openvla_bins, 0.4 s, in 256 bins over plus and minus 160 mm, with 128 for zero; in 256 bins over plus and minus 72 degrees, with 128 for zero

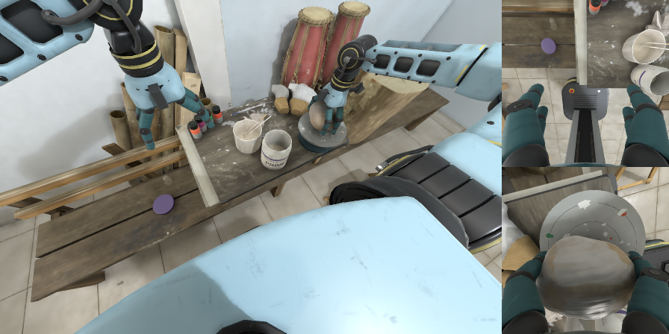R 259 -179 613, -3 47 88, 21 86 -46, 105, tips 19 -57 132, 19 65 130, -19 62 131, -19 -66 130. L -158 -87 366, 0 48 88, 90 -39 21, 112, tips 19 66 131, 19 -66 131, -19 -66 131, -19 66 131. Camera 561, 0 -47 -88

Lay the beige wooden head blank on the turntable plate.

132 132 135 128 128 128 206 128 128 128 128 128 128 128 128 128 128 128 128 128 128 128 128 128 128 255 128 128 128 128 128 128 128 128 128 128 128 128
